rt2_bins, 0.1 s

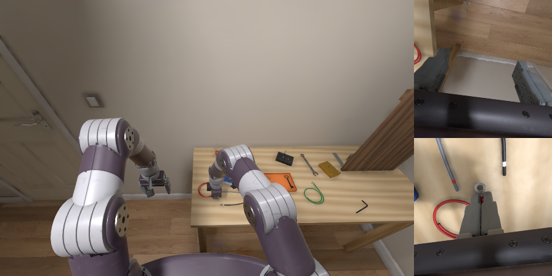R 483 -52 32, 0 0 -100, -100 0 0, 6. L 435 220 184, 0 0 -100, 0 100 0, 94. Base. Camera 26 0 911, 72 -1 -70, -1 -100 0

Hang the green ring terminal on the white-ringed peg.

0 128 128 145 128 127 132 255 128 128 128 128 128 128 0 128 128 128
